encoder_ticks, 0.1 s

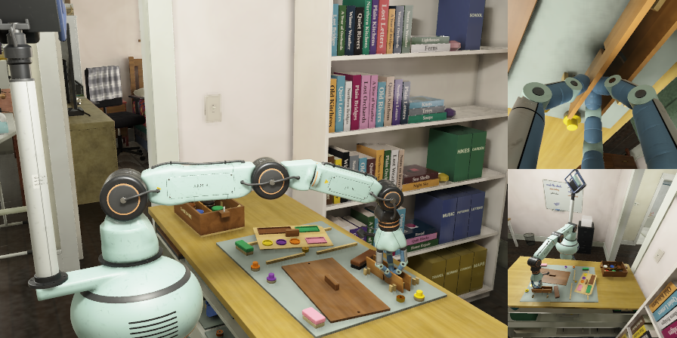R joints 106 83 27 9 64 -18, -217 -726 856, 0 -15 -99, -1 -99 15, 1, tips 0 -11 147, 6 4 146, -5 4 146. Torso joints 304. Base. Camera -1311 254 1586, 87 -42 -28, -43 -90 -1
3253,2987,2352,2149,2778,1838,1,0,-11,147,6,4,146,-5,4,146,304,0,0,2048

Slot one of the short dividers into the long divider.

3249,2922,2430,2148,2764,1852,11,0,7,136,-13,-8,131,15,-9,131,304,0,0,2048
